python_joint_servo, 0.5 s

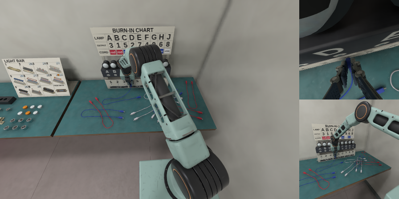R joints -22 59 2 66 -18 36 36, 711 242 70, 36 -1 -93, -2 -100 1, 11. Torso joints 357. Camera -4 130 708, 64 -4 -77, -6 -100 0
arm.servo_j([-0.378, 1.032, 0.040, 1.160, -0.315, 0.635, 0.633])
arm.gripper.move(0.011)
torso.move(0.357)

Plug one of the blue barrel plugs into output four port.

arm.servo_j([-0.381, 1.035, 0.036, 1.159, -0.316, 0.632, 0.635])
arm.gripper.move(0.002)
